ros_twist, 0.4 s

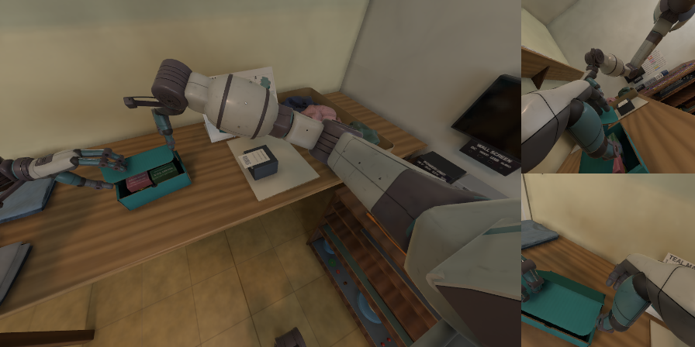R 811 58 209, 2 22 -97, 99 13 5, 68, tips 21 14 153, 30 101 154, 6 103 154. L 744 248 162, -4 -65 -76, 3 76 -65, 75, tips 21 -11 153, 30 -105 155, 6 -108 154. Base. Camera 217 -33 591, 59 -27 -76, -42 -91 0

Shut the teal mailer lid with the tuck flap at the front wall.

right_twist: {linear: {x: -0.050, y: 0.198, z: 0.026}, angular: {x: -0.37, y: -0.03, z: 0.01}}
right_gripper: {position: 0.059}
right_thumb: {thumb_x: 0.003, thumb_y: 0.001, thumb_z: 0.000}
right_index: {index_x: 0.000, index_y: -0.001, index_z: 0.000}
right_middle: {middle_x: 0.000, middle_y: -0.004, middle_z: 0.000}
left_twist: {linear: {x: 0.001, y: 0.001, z: 0.001}, angular: {x: 0.00, y: 0.00, z: 0.00}}
left_gripper: {position: 0.076}
left_thumb: {thumb_x: 0.000, thumb_y: 0.003, thumb_z: 0.000}
left_index: {index_x: 0.000, index_y: 0.000, index_z: 0.000}
left_middle: {middle_x: -0.001, middle_y: -0.003, middle_z: 0.000}
cmd_vel: {linear: {x: 0.000, y: 0.000}, angular: {z: 0.000}}
